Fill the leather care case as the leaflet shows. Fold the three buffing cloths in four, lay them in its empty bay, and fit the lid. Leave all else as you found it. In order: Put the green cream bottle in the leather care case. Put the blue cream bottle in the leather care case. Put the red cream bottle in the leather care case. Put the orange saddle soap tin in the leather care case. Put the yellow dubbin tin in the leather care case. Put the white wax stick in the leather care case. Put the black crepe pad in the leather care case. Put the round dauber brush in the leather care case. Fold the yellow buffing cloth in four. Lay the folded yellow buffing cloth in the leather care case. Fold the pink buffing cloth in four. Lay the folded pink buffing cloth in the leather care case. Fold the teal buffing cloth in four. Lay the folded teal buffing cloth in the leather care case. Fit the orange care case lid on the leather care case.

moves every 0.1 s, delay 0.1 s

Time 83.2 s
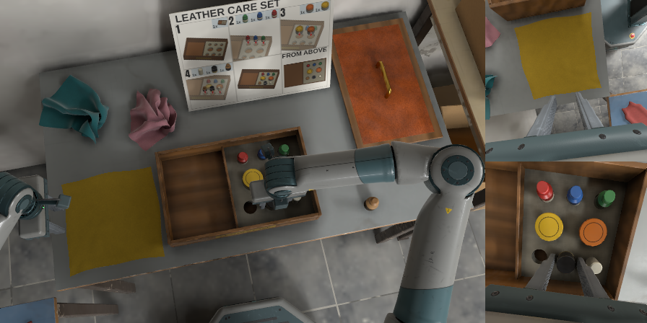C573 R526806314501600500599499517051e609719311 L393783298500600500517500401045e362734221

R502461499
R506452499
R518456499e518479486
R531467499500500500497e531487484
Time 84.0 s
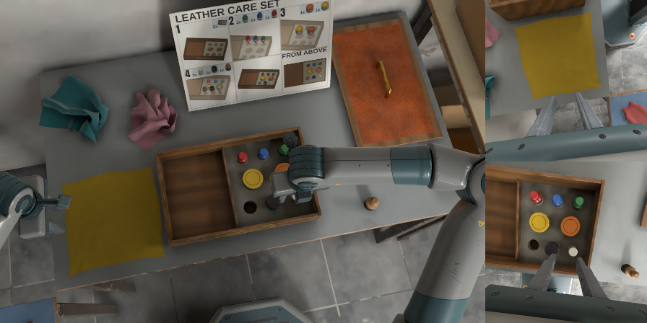C573 R539787315500600500599500517048e624711303 L393783298500600500517500401045e362734221

R564500498e557513469
R565500499e554515467
R565500498e551516465
R564500498500500500497e549518463
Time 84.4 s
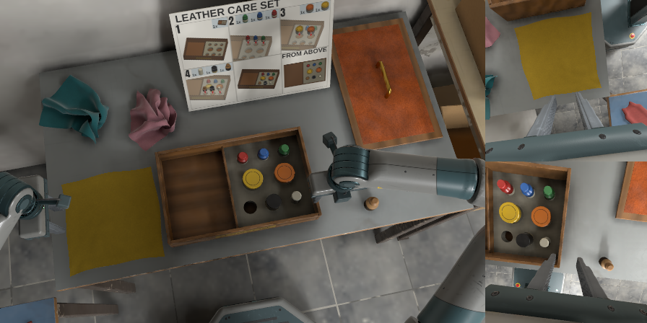C573 R564787315500600500599500517048e648717290 L393783298500600500517500401045e362734221

R564500498500500499497e546519462
R562501498e542520462
R553506499e533519468
R540512499
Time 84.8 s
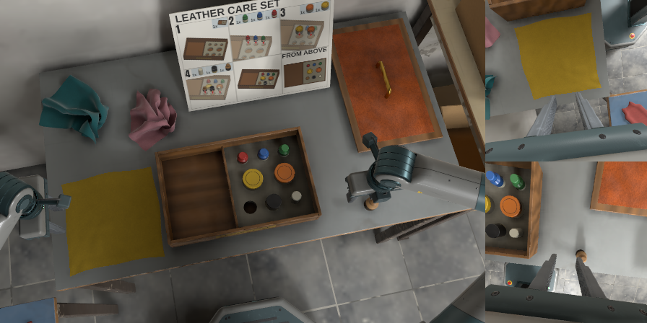C573 R585788315499600500599500517045e663724277 L394783298500600500517500401045e362734221

R524518499
R511521499
R504515499
R501508499
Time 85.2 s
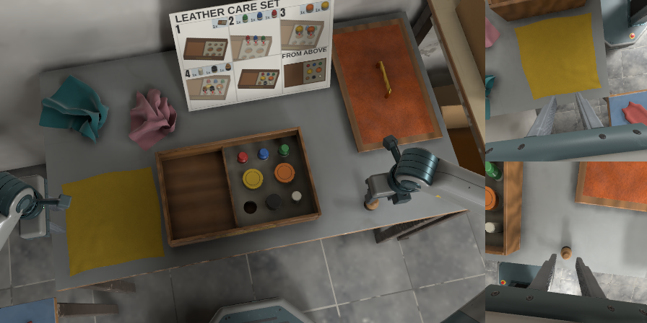C573 R593794315500600500599500517045e667728273 L394783298500600500517500401045e362734221

hold
hold
hold
hold
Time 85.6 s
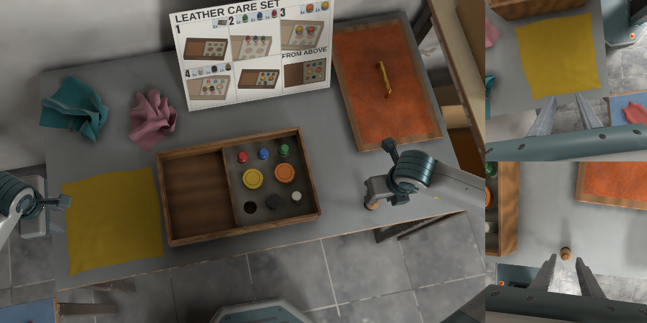C573 R593795315500600500599500517045e667729273 L394783298500600500517500401045e362734221

hold
hold
R499499499
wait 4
R501510499
R501520499
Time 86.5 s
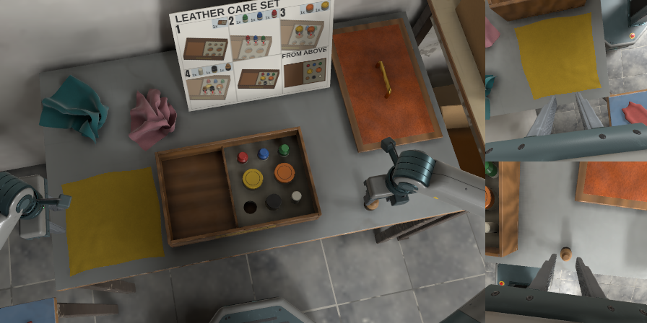C573 R593795315500600500599500517045e667729274 L394783298500600500517500401045e362734221

R501527499
R501526499
R500517499
hold
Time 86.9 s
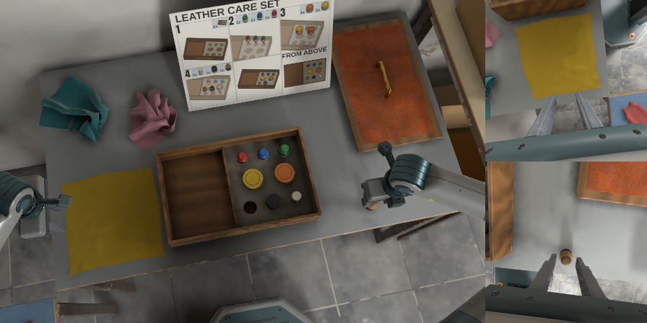C573 R593803315501600500599500517045e667733274 L394783298500600500517500401045e362734221

R500502499
hold
hold
R500499500500500500493
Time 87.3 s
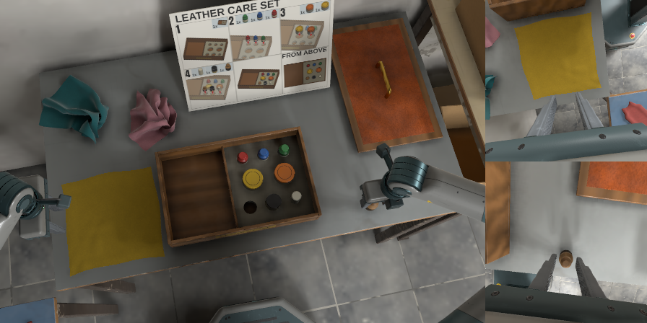C573 R593805315500600500599500517045e668733274 L394783298500600500517500401045e362734221

hold
R500499499500500500493
hold
R501499499500500500493
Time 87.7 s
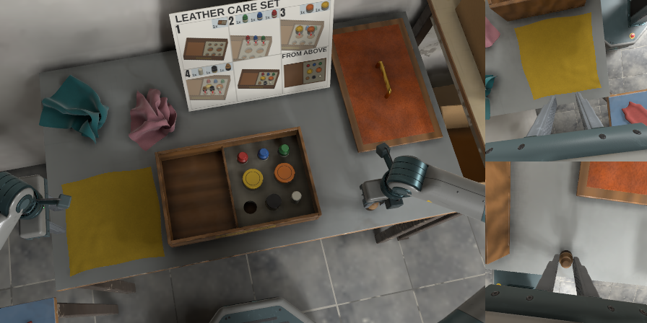C573 R593805315500600500599500517032e667733275 L393783298500600500517500401045e362734221

hold
R500499499500500500493
R500500499
hold
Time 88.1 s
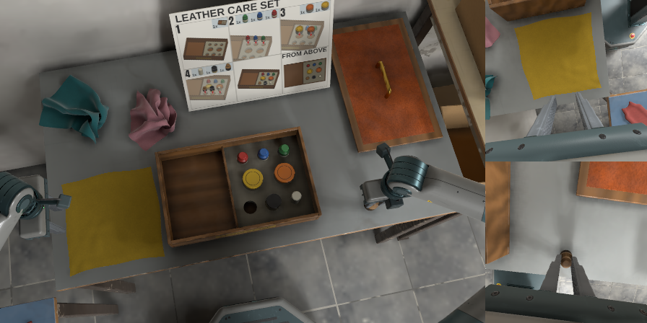C573 R593805315501600500599500517023e667733274 L394783298500600500517500401045e362734221

hold
R500500499500500501493
R500498499500500501504e499496500
R500489499
R500476500
R500458500
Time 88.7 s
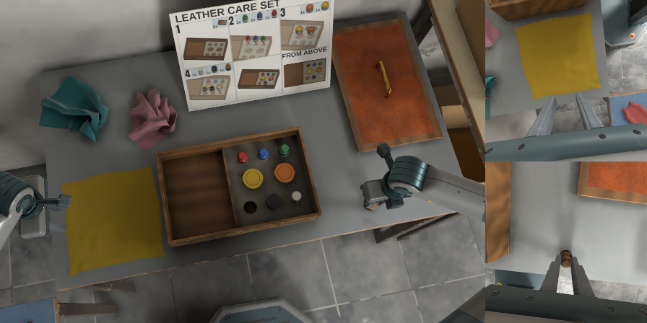C573 R593803315500600500599500517023e668731274 L394783298500600500517500401045e362734221

R498447499
R490448498
R478457498e481473514
R461472498
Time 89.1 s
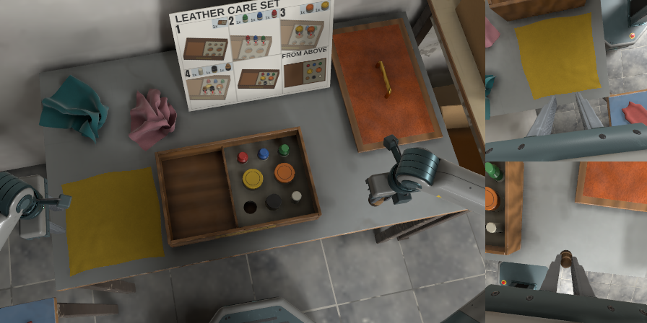C573 R592789315499600500599501517023e667727274 L394783298500600500517500401045e362734221

R447485498
R438494497
R434499497500500500500e451478540
R433500497e446479539
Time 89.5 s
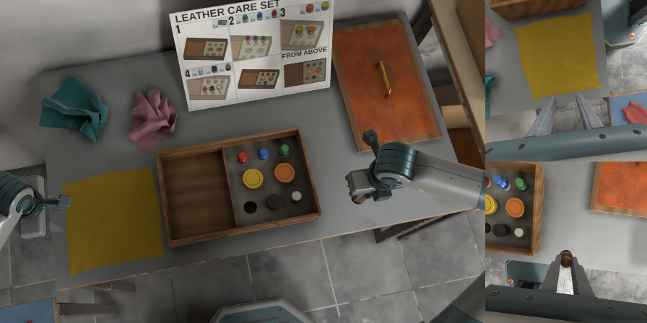C573 R574782314501600500599499517023e651716287 L393783298500600500517500401045e362734221

R433499497e444480536
R434499497e443485534
R434499498e441487531
R434500497e440488528
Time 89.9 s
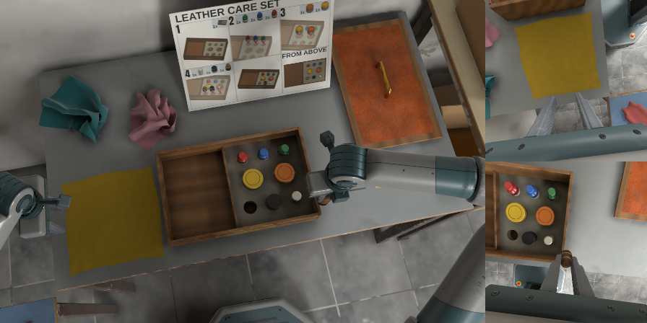C573 R551782313501600500599499517023e631709298 L393783298500600500517500401045e362734221

R434500497e438490525
R434499497e437491522
R435500498e437494519
R440505498e441499517
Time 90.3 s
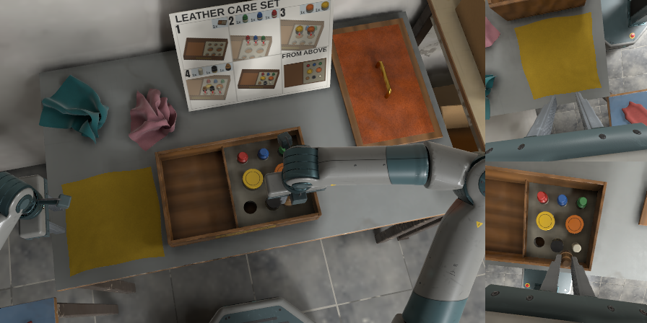C573 R531782312501600500599499517023e615706304 L393783298500600500517500401045e362734221

R448512498e449506515
R465524498e464512513
R480533499e478517511
R493535499
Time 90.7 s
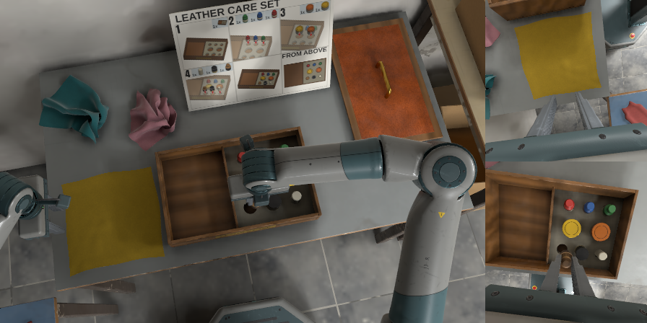C573 R512787311501600500599499517023e595708310 L393784298500600500517500401045e362734221

R498529499
R500518499
R500508499
R501502499
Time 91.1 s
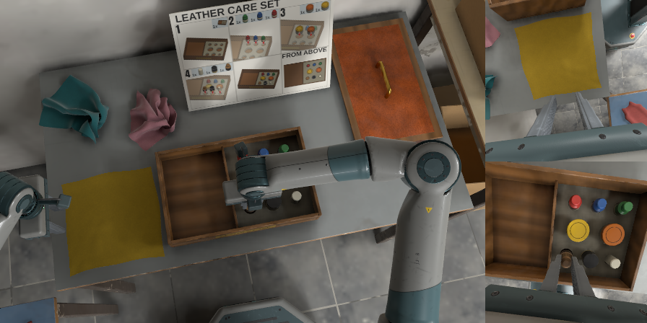C573 R511796311500600500599500517023e594712311 L393783298500600500517500401045e362734221

hold
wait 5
R502499499
hold
hold
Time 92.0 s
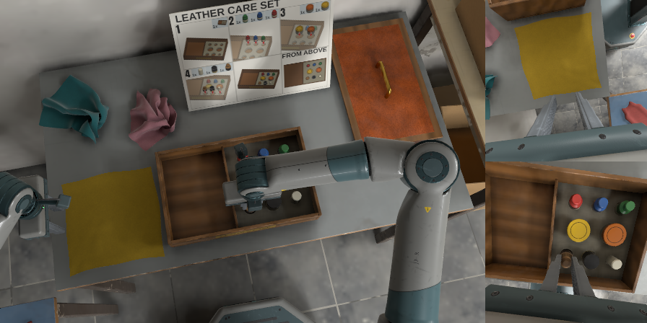C573 R511797311500600500599500517023e594713312 L393783298500600500517500401045e362734221

hold
R501502499
R502505499
R502507499
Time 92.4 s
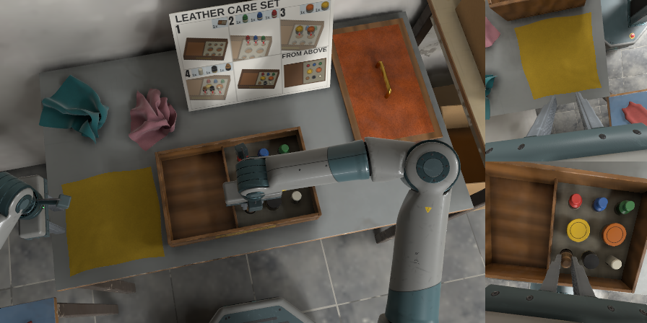C573 R511798311500600500599500517023e594713312 L393783298500600500517500401045e362734221

R501508499
R501508499
R501508499
R501508499
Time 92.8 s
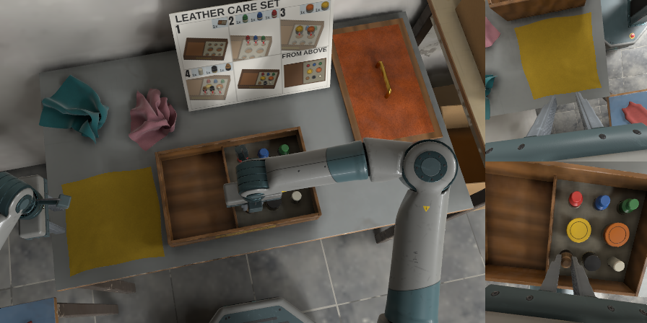C573 R511800311500600500599500517023e594714312 L393783298500600500517500401045e362734221

R501508499
R501507499
R501505499
hold
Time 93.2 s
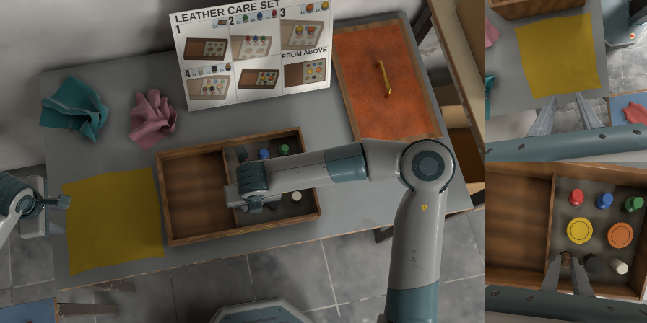C573 R511803311500600500599500517023e594716313 L393783298500600500517500401045e362734221

hold
R501501499500500500519
hold
hold
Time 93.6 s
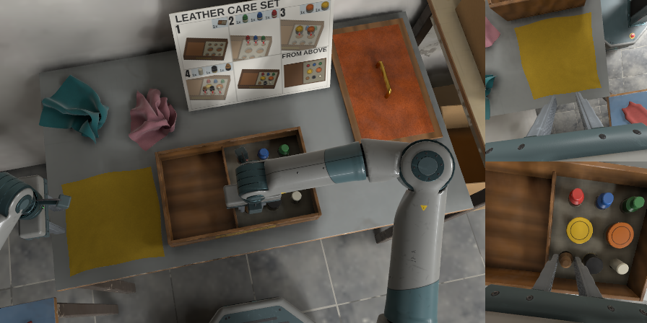C573 R511804311501600500599499517042e594717313 L393784298500600500517500401045e362734221

R501498499
hold
hold
hold
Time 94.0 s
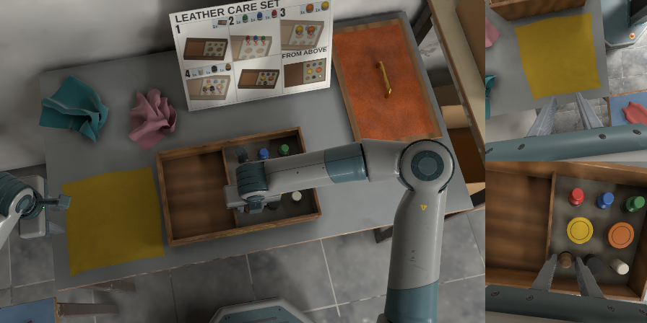C573 R511804311500600500599500517042e594716313 L393783298500600500517500401045e362734221

R501489500
R501477499
R500463498e502478492
R499456497500501500500
R497459493500507500500
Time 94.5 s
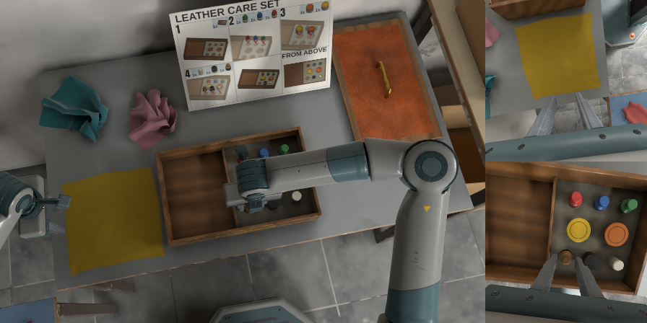C573 R511798311500600500599500517042e594713312 L393783298500600500517500401045e362734221

R494469489500513500500
R492481486500518500500
R491488484500521500500
R490491482500522501500
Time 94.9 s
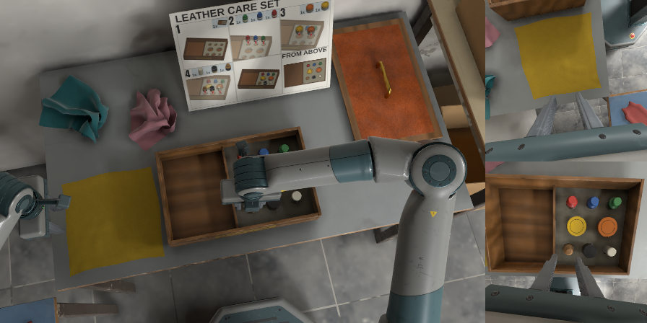C573 R509786308500600500600500502042e592704308 L393783298500600500517500401045e362734221

R490491482500522501503e487485494
R490492482500522501500e486484493
R490492482500522500500
R490492482500522500500
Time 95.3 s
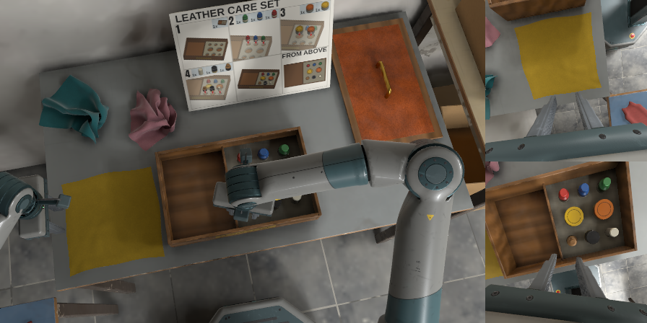C573 R505783302500600501597500476045e588698306 L393783298500600500517500401045e362734221

R490492482499521500500
R491493484499520501500
R492493485500518501500
R494494488500514500500
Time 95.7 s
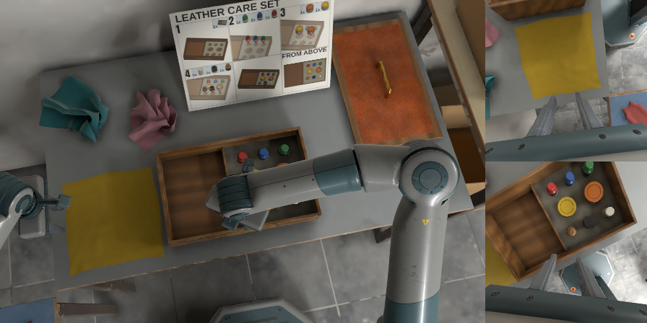C573 R502781296500600500588500453045e584694303 L393783298500600500517500401045e362734221

R495495491500511500500
R497497494
hold
hold
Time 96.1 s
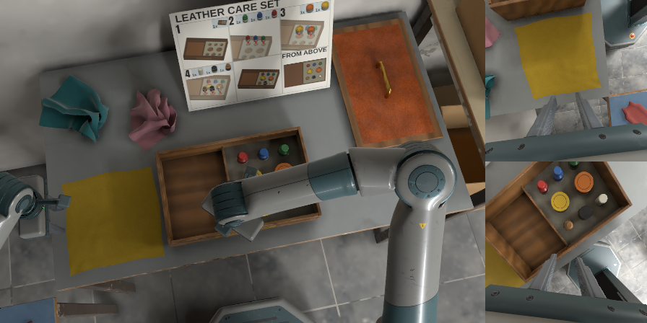C573 R500780294500600500582500442045e582692302 L393783298500600500517500401045e362734221

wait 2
L502499499
L503499498 B501501500
L504499497 B502503500
L505499497 B503504500
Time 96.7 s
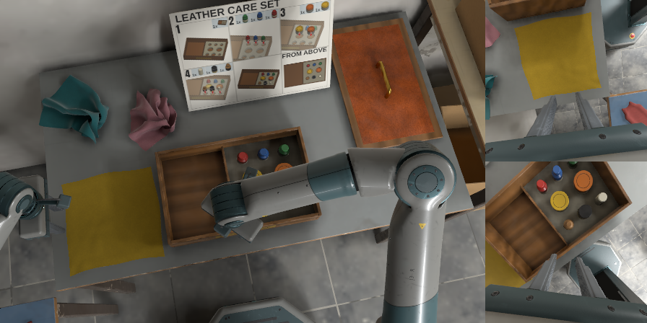C573 R500780294500600500582500442045e582692302 L394783298500600500517500401045e362734221

L506499497 B503504500
L508498496 B503505500
L510498495 B504506500
L510498494 B505507500
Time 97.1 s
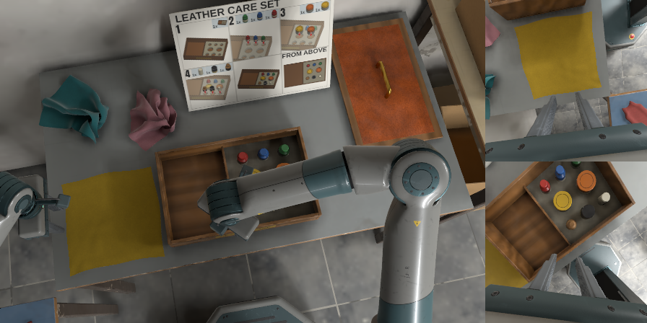C573 R497780295500600500582500442045e580692303 L393784298500600500517500401045e360734222

L511499494 B506508500
L513499494 B506509500
L514499493 B506509500
L515499492 B507510500
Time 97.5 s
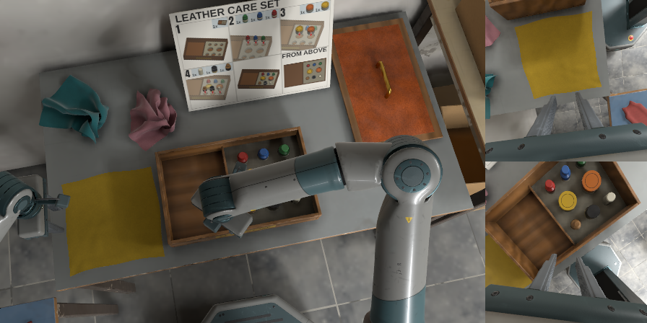C573 R494780296500600500582500442045e576692305 L393783298500600500517500401045e356734224

L516498492 B508511500
L516499492 B508512500
L517499491 B508512500
L518499490 B509512500
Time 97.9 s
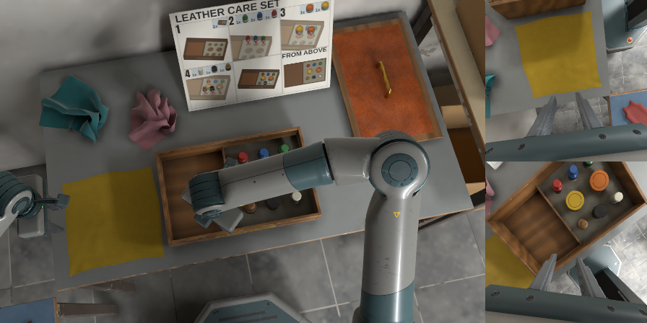C573 R488780299500600500582500442045e571692307 L392783298500600500517500401045e351733226

L520498490 B509513500
L520499491 B509513500
L520499490e502496504 B509513500
L520499490e502495504 B509514500
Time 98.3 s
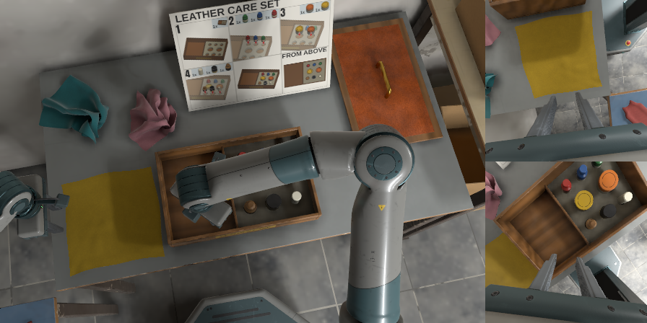C573 R482780302500600500582500442045e563692311 L392783298500600500517500401045e344733231

L520498489 B510514500
L520499489 B510514500
L520499490 B510514500
L521499490 B510514500
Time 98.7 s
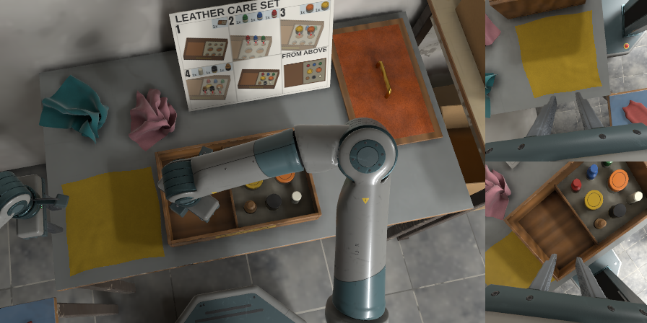C573 R475780305500600500582500442045e556692314 L392783298500600500517500401045e338731235

L520499489 B509514500
L520499489 B509513500
L520499489 B509513500
L520498490 B509513500
